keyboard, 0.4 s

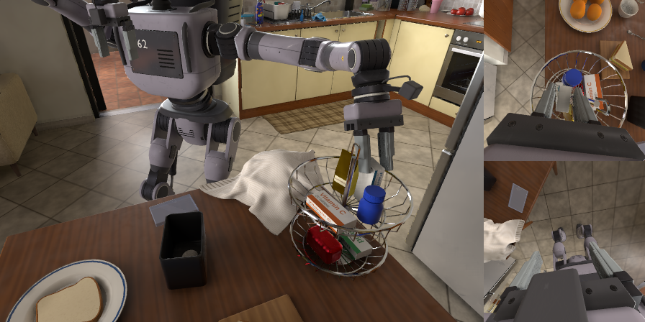R -345 191 842, 0 100 0, -91 0 41, 94. L 254 331 477, 8 88 -47, -98 -1 -18, 36. Camera 568, -1 55 83, 100 2 0

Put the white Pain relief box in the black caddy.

L> d1 f1 e1 x17
